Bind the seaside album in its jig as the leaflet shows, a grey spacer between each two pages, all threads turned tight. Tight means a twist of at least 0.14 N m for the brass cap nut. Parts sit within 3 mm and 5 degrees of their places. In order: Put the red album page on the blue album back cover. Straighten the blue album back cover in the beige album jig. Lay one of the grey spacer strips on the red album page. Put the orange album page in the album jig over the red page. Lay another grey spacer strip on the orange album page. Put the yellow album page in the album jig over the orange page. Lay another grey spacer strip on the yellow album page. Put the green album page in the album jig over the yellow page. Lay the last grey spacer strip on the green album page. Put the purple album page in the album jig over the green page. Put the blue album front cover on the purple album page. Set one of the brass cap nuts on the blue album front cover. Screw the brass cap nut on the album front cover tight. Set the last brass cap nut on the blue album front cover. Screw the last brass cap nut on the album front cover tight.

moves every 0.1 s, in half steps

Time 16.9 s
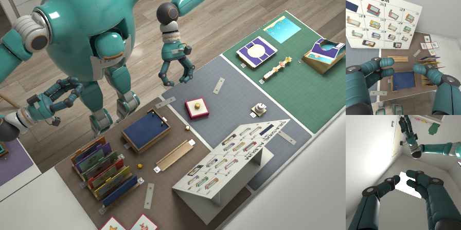C559 R438690381583472548457522588012t500485645i512514646m488514646e332733392 L513718409521571432421471446034t500526630i512475631m488475631e548675506

R565560414622502545500
R559562408626504540500
R547544405626504532500
R531516411618504520500e503464488
R518494416605504510500e500458489
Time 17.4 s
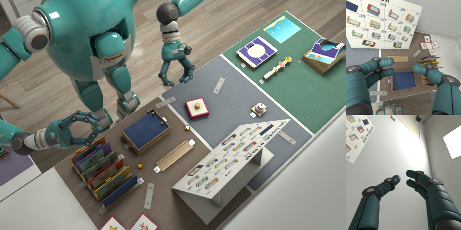C559 R451700356593464509465421550012t500485645i512514646m488514646e333728389 L513717409521571432421472446034t500526630i512475631m488475631e548675506

R511486422596506504500e499462491
R508488425592506502500e502464490
R506496429593504500500e501462492
R503504432594506499500e503462493
R501514437592506498500e502464494
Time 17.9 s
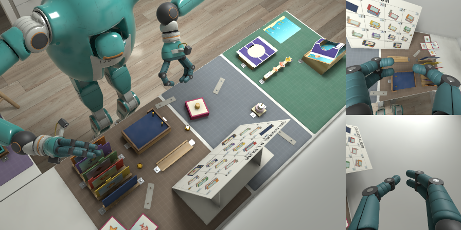C559 R453699335593472477466410472012t500485645i512514646m488514646e334717386 L513717409521571432421471446034t500526630i512475631m488475631e548675506

R498526443592506498500e502466496
R496530448592508498500e501466498
R493538456591510500500e503466497
R490548463591510501500e504468502
R488558467589514505500e505474498
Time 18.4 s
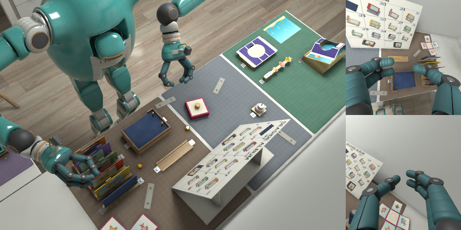C559 R452711323591502458462461416012t500485645i512514646m488514646e334707386 L513718409520571432421471446034t500526630i512475631m488475631e548676506

R488564471575514517500e512486492
R492572479550508530500e519500486
R494574484527498540500e522506483
R496572490512492544500
R497568497504486547500
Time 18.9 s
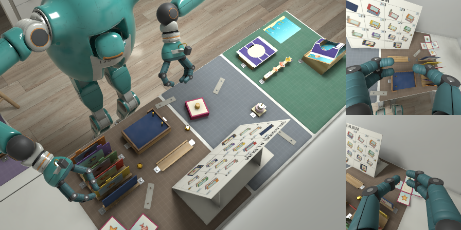C559 R450731318582544463469480407012t500485645i512514646m488514646e339707382 L513718409521571432421471446034t500526630i512475631m488475631e548675506

R497560503502482546500
R497554507500478546500
R497550512501474544500
R495544517503474540500
R493538521503472538500
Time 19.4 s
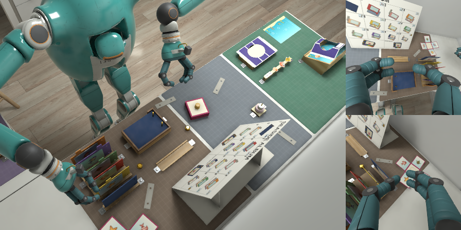C559 R449745321564574480500474404012t500485645i512514646m488514646e349711376 L513718409521571432421472446034t500526630i512475631m488475631e548675506

R491530522504472536500
R490522524505472535500
R490516524506472533500
R490512524505472530500
R488508523505474528500
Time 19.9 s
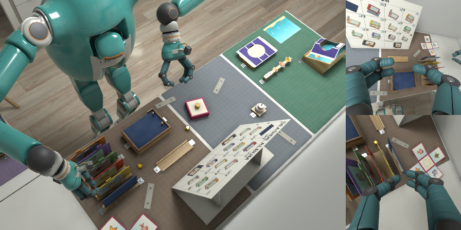C559 R446751328542591497532482407012t500485645i512514646m488514646e359711372 L513718409521571432421472446034t500526630i512475631m488475631e548675506

R486504522507474525500
R487498521508476523500
R489496521506478522500
R490494519505478519500
R489492517506480518500
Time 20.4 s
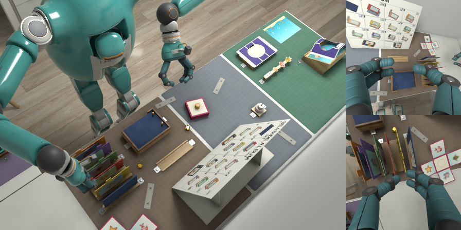C559 R442750334523597509554495416012t500485645i512514646m488514646e367709370 L513718409521571432421471446034t500526630i512475631m488475631e548675506

R490492513506484516500
R491492511505486513500
R492492509504488510500
R492492508503490508500
R495494507503492508500
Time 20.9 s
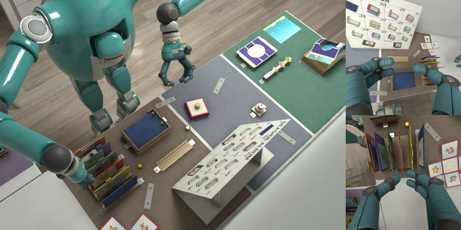C559 R439748337511598515563505423012t500485645i512514646m488514646e372707369 L513718409521571432421471446034t500526630i512475631m488475631e548675506

R498496506502494505500
R498498504501496503500
R499498502
hold
hold
hold
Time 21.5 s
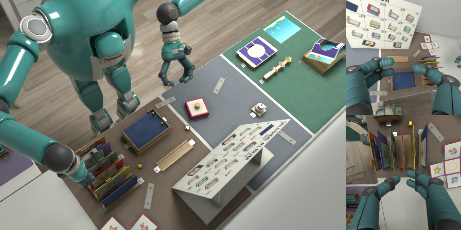C559 R439748338509598516565507424012t500485645i512514646m488514646e373707369 L513718409521571432421471446034t500526630i512475631m488475631e548675506

R497532501
R497564503
R497574503
R497562501
R497536501
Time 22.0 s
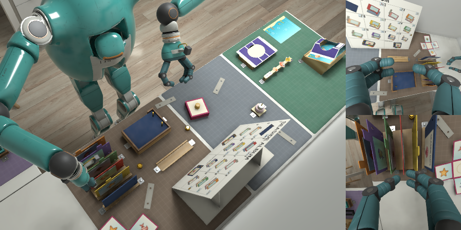C559 R438763338508598516565507424012t500485645i512514646m488514646e371713369 L513718409521571432421471446034t500526630i512475631m488475631e548675506

R499512502
hold
hold
R505520504
R508538508
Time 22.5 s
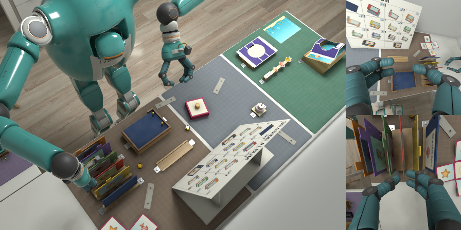C559 R439766339509598516565507424012t500485645i512514646m488514646e370714369 L513717409521571432421471446034t500526630i512475631m488475631e548675506

R506544507
R503534503
R501520503
R500506500
hold
hold
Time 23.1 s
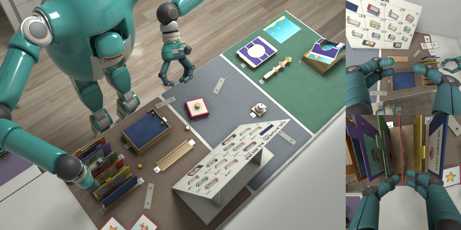C559 R440772340509598516565506424012t500485645i512514646m488514646e370718370 L513717409521571432421471446034t500526630i512475631m488475631e548675506

Rt500505500i500495500m500495500
hold
Rt500505500
Rt500505500i500495500m500495500
Rt500505500i500495500m500495500
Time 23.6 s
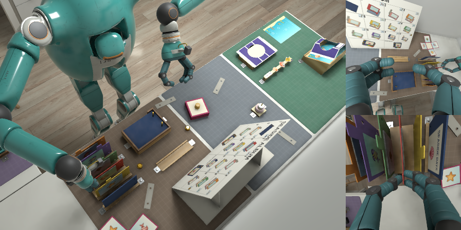C559 R440772340509598516565506424000t500491646i512508647m488508647e370718370 L513718409521571432421471446034t500526630i512475631m488475631e548675506

Rt500501500i500498500m500498500
Rt500509495i500493496m500494496
Rt500519489i500486493m500486493
Rt500525483i500481489m500481489
Rt500524485m500482490
Ri500481490m500482491
R500488500
R501468498
R503446497e506470496
